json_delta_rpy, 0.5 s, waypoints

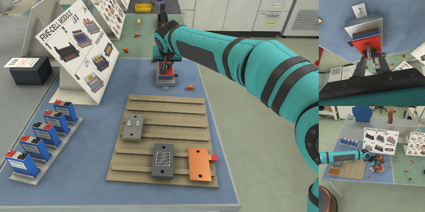R 274 -875 76, -7 -62 -78, 99 -11 0, 33. Base. Camera 424 -61 541, -12 -75 -65, -99 14 2

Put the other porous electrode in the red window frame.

{"arm": {"position": {"x": -0.2, "y": 0.0, "z": -7.3}, "grip": 0.28}}
